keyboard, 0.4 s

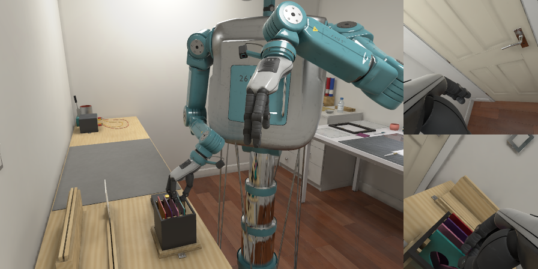R -79 481 877, -9 100 -2, -94 -9 -34, 4, tips 15 38 124, 21 57 125, 4 57 125. L 108 146 527, 0 100 0, 42 0 91, 96, tips 15 12 123, 21 -106 124, 4 -106 125. Base. Camera 635, 0 28 96, 100 1 0

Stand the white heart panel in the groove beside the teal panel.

R> a24 r28 w14 z6 thumb 0 -3 1 index 0 2 0 middle 0 2 1
